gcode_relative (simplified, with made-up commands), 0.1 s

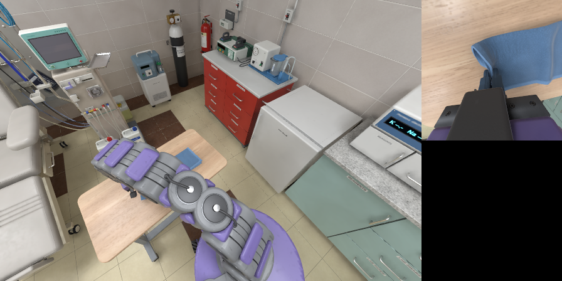R 501 339 889, 4 -10 -99, 27 -96 10, 8. Base. Head -22 52. Camera 45 118 1747, 57 -23 -79, -38 -93 0

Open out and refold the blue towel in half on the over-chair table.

G91 G1 X1.6 Y-6.0 Z22.9 A0.4 B0.3 C0.2 S7.7
